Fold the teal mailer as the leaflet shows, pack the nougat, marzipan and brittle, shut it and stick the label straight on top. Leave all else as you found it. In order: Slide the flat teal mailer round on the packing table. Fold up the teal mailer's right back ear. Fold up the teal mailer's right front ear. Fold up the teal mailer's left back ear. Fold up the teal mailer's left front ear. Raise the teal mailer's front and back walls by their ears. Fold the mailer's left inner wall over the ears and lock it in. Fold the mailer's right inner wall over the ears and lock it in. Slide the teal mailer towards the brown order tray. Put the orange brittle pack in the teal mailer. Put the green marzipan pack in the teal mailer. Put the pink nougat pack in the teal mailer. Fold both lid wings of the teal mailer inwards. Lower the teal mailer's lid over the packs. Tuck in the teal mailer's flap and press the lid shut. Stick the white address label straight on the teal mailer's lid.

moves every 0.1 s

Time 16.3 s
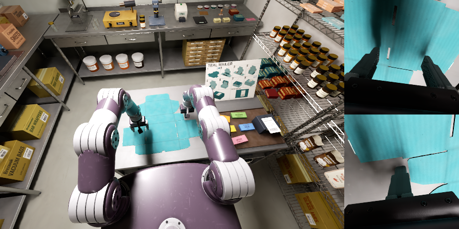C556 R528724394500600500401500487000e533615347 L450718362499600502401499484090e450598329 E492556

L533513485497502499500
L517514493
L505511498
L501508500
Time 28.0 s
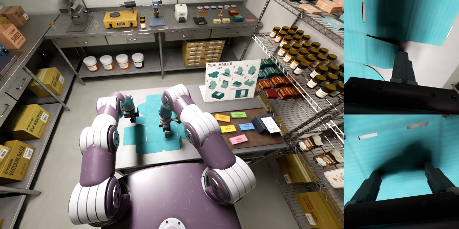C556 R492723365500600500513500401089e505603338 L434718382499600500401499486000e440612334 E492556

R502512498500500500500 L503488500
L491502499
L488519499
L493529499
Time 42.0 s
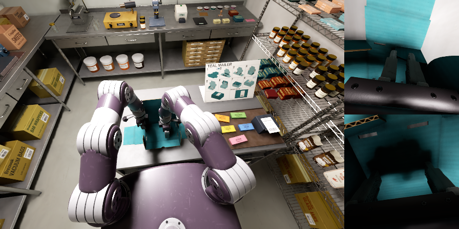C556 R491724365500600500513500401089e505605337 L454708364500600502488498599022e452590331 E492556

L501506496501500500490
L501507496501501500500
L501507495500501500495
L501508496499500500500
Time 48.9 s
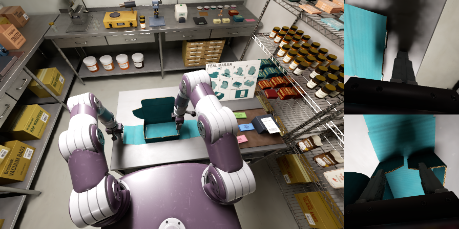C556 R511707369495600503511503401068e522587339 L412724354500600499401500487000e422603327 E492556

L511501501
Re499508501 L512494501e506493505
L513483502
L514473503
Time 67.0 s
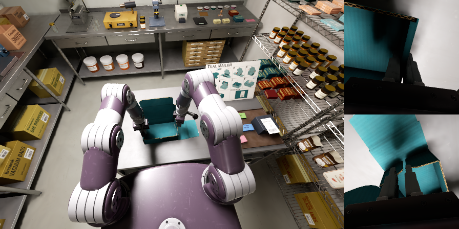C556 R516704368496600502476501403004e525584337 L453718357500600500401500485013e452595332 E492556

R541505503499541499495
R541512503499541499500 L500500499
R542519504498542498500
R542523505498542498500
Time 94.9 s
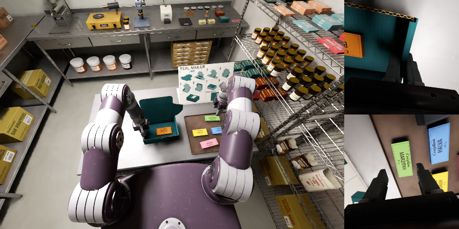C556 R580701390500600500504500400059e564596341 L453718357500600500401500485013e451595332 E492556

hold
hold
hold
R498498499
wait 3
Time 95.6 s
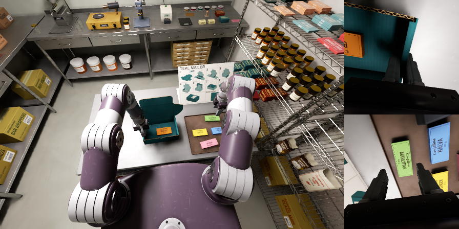C556 R580701390500600500504500400059e564596341 L453718357500600500401500485013e451595332 E492556

R497509498
R495521497500501500500
R494530496
R493534495501501500500
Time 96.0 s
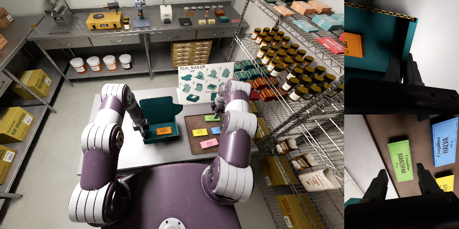C556 R578711389500600500503500400059e564603342 L453718357500600500401500485013e451595332 E492556

R495532497501501500500
R497527498
R499521498
R499516498
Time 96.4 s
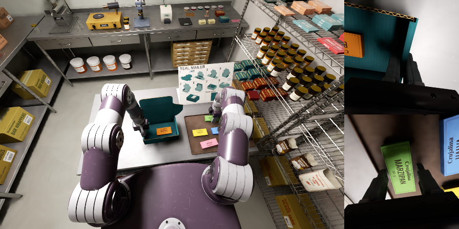C556 R577723388500600500502500400059e563614342 L453718357500600500401500485013e451595331 E492556

R499508499
hold
hold
R500499498500500499497
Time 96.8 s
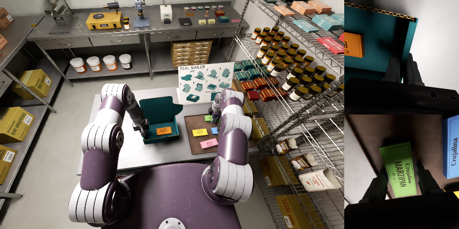C556 R577725389500600500502500400059e563616342 L453718357500600500401500485013e451595332 E492556

hold
R499499499500500500497
hold
R499498498500500500497
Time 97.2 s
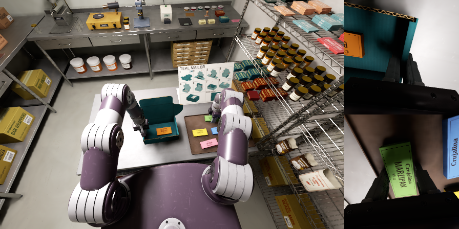C556 R577725389500600500502500400050e563617342 L453718357500600500401500485013e451595332 E492556

hold
R499499499500500500497
hold
R500499499500500500497
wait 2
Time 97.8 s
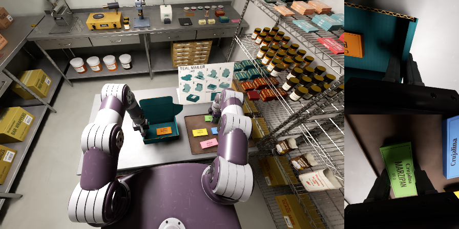C556 R577725389500600500502500400048e563617342 L453718357500600500401500485013e451595332 E492556

hold
R499489499
R499476499
R499459499
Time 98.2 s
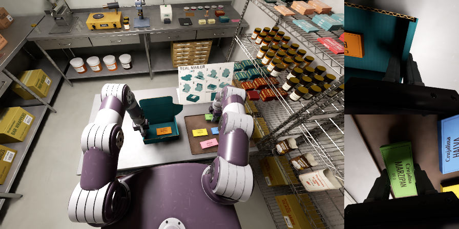C556 R577718388500600500502500400048e563612342 L453718357500600500401500485013e451595331 E492556

R497447497
R489445493
R478451488500499500500
R462471480
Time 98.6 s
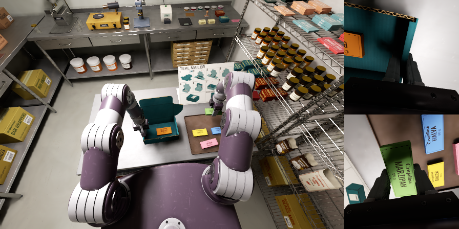C556 R570697385500600501503501400048e560590339 L453718357500600500401500485013e451595332 E492556

R448490473499498500500
R442498471499497500500
R441500472499497501500
R441500474499497501500
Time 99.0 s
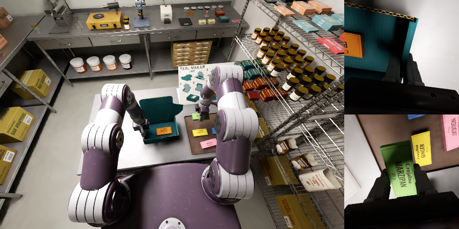C556 R545696374500600500506500400048e546581337 L453718357500600500401500485013e451595332 E492556

R440500478500497500500
R438500482500497500500
R437500484499497501500
R437500485499497501500
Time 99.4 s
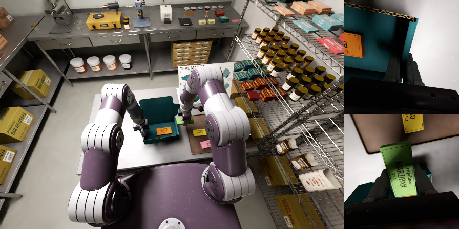C556 R518697367501600500511500401048e528579334 L453718357500600500401500485013e451595332 E492556

R437501485500497501500
R437502486500497501500e459505493 Le500501499
R440506488500498501500
R455525493500498501500
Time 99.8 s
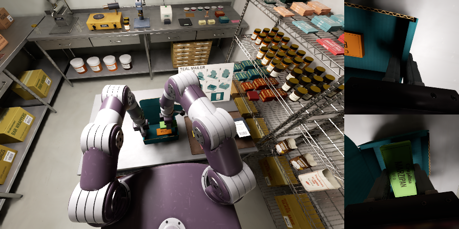C556 R492701363501600500514500401048e510582330 L453719357500600500401500485013e452596332 E492556

R472543499
R486543503
R496534504
R499523502
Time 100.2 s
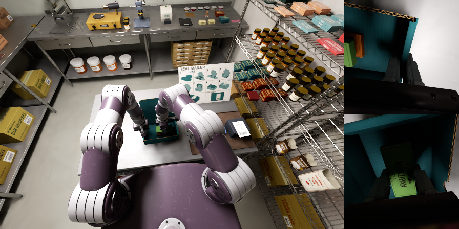C556 R487718364501600499515499401048e504599332 L453719357500600500401500485013e452596331 E492556

R500515499501500501513
R500507498
hold
hold
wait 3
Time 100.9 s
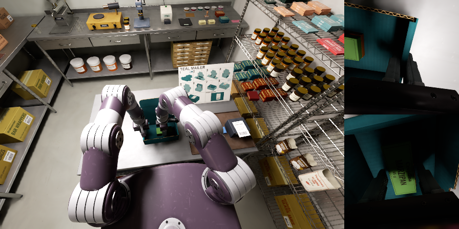C556 R487721364500600500515500401061e504603333 L453719357500600500401500485013e452596331 E492556

hold
R502500500
hold
hold
hold
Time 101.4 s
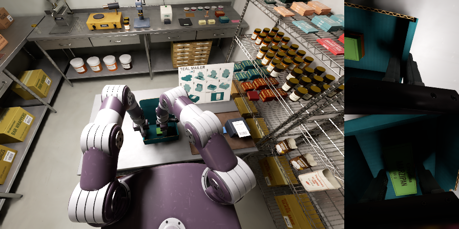C556 R487721364500600500515500401061e504603333 L453719357500600500401500485013e452596331 E492556

R501486497
R502471494
R505458492
R511452490500499500497
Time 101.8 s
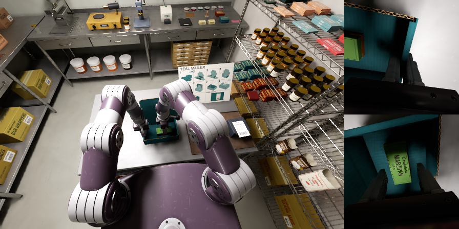C556 R489707362499600501515501401061e505592331 L453719357500600500401500485013e452596331 E492556

R530466487
R549485486499498499500
R558496485499497499500
R560499485
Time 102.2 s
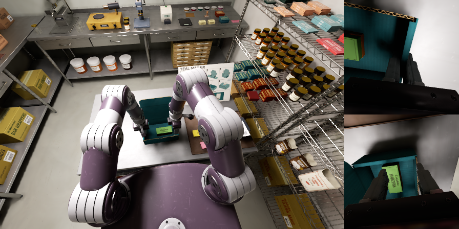C556 R509701356500600501519501402058e516580330 L453719357500600500401500485013e451596332 E492556

R560500484499498499500
R560501484499497500500
R558501485499497501500
R558500485499498502500
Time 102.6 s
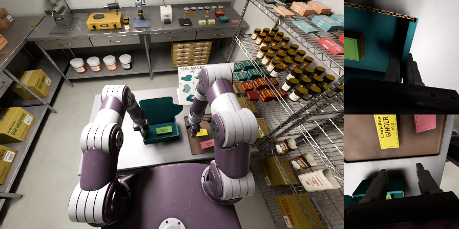C556 R535702349498600499522500403058e534577332 L453719357500600500401500485013e451596331 E492556

R558500484499498504500
R558501484499498505500
R555501484499498505500
R549500485498498504500
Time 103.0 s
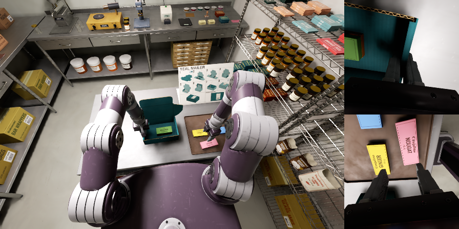C556 R559702343489599498525501403058e556578326 L453719357500600500401500485013e451597332 E492556

R536500489498498503500
R523500492499499502500
R511500495
hold
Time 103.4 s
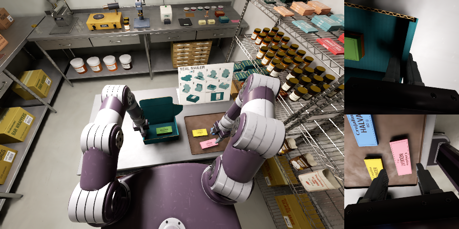C556 R567702340486599496526500404058e566579323 L453719357500600500401500485013e451597332 E492556

hold
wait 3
R499499499
hold
hold
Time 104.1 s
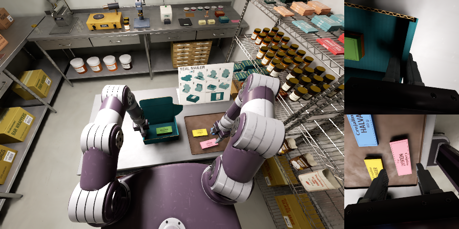C556 R567702341487599496526500404058e566579323 L453719357500600500401500485013e451597332 E492556

R496509497500500499500
R493520496499500497500
R492529496498500495500
R491533496497501493500
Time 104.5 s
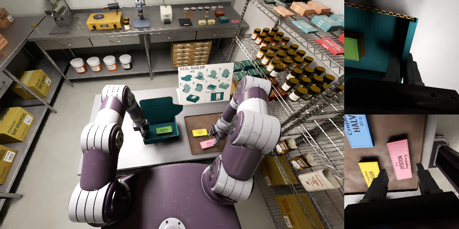C556 R565711340491599494526497404058e564586328 L453719357500600500401500485013e451597332 E492556

R492531496498501494500
R494526497500500497500
R496520498
R497515498501500499500
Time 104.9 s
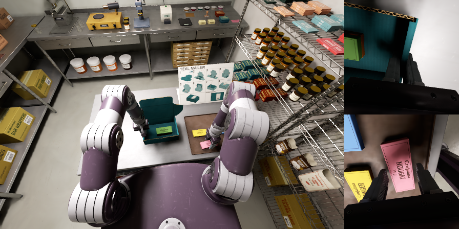C556 R563723339496600492525493404058e561597333 L453719357500600501401500485013e451596331 E492556

R499508499
hold
hold
R499499498500500500497
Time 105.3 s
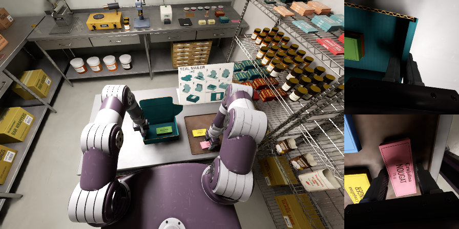C556 R562725339497600493525494403058e561599334 L453719357500600500401500485013e451596331 E492556

R499499498500500500496
R499499499500500500497
hold
R500499499500500500497
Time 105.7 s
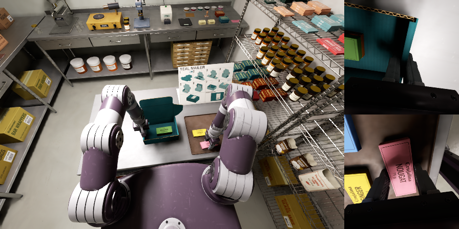C556 R562725339497600492525494403052e561599334 L453719357500600500401500485013e451597331 E492556

hold
R500499499500500500497
hold
hold
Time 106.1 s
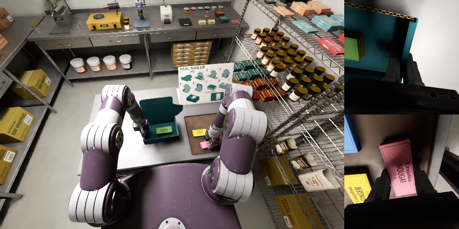C556 R562725339497600492525493403047e561599334 L453719357500600500401500485013e451597331 E492556

R499499498500500500497
hold
hold
hold
R500490500
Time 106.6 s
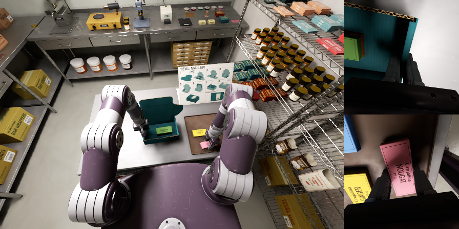C556 R562725339497600492525493404045e561599334 L453719357500600500401500485013e451596331 E492556

R500478501500500499500
R500462502
R499451503500500500500
R492447505501500501500
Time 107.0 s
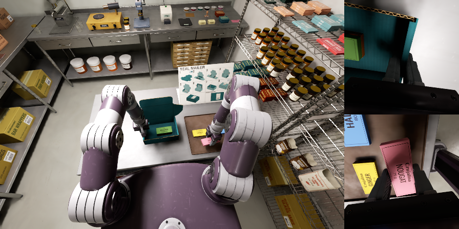C556 R562710340498600493525493403045e560585331 L453719357500600501401500485013e451596331 E492556

R482451507501500500500
R464470511502501499500
R448490514503502499500
R441499515503502499500
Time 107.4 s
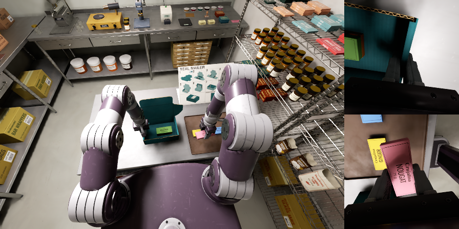C556 R548697345499600496524497403045e546573328 L453719357500600500401500485013e451597332 E492556

R440500515503502499500
R440500514502503501500
R440500514502503502500
R439501514501502504500
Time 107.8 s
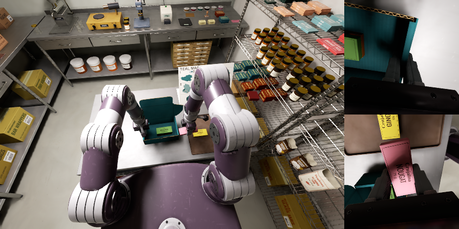C556 R522697352500600499520499402045e527575328 L453719357500600501401500485013e451596331 E492556

R438501514500502506500
R438500514499502507500
R440503514499502508500
R451518514499502507500
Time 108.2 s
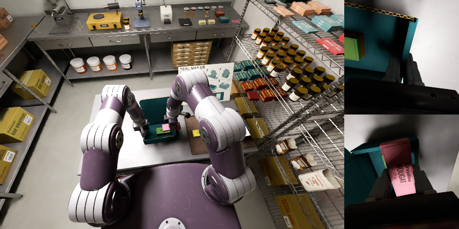C556 R496699359491600498517500401045e514580329 L453719357500600501401500485013e452596331 E492556

R465532514499502505500
R481534510500501504500
R494529506
R500521503
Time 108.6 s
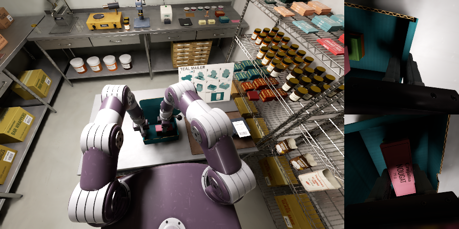C556 R487712363487599497515499401045e510596332 L453719357500600500401500485013e452596331 E492556

R500514500501500501513
R500506499
hold
hold
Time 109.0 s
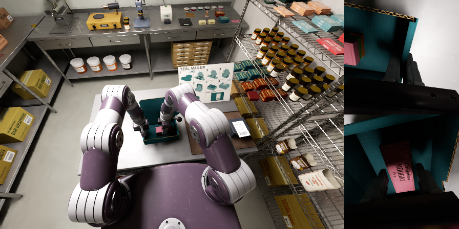C556 R486716364486599498515500401058e509599333 L453719357500600501401500485013e452596331 E492556

hold
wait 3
R501500499
hold
R501499500
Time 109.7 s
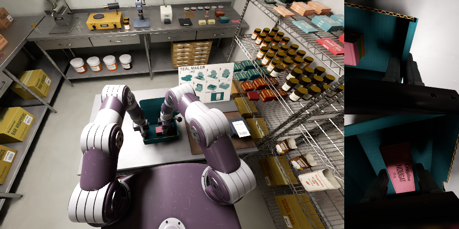C556 R487717364486599498515500401058e510599333 L453719357500600501401500485013e452596331 E492556

hold
hold
R501486496 L500499499500500500530
R503472494500501499497 L500497499
